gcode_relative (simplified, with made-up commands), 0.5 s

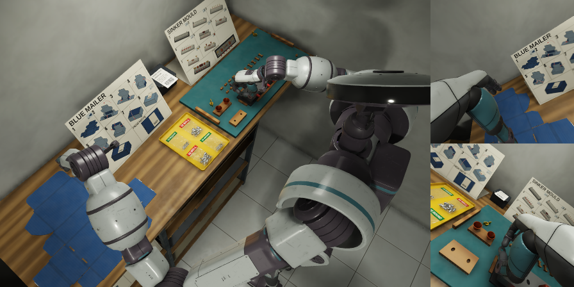R 506 -369 92, 3 0 -100, 100 -1 3, 5, tips 24 40 133, 27 75 136, 9 56 79. L 728 371 265, 0 0 -100, -100 0 0, 119, tips 21 13 152, 30 -130 154, 6 -130 154. Base. Camera 91 633 1342, 26 -47 -84, -86 -52 3

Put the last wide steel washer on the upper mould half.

T1 G91 G1 X-1.1 Y-44.3 Z-4.2 A0.3 B-0.1 C2.7 S0.0
T1 M100 (thumb) 0.2 2.1 -1.1
T1 M100 (index) 1.0 -2.0 -0.9
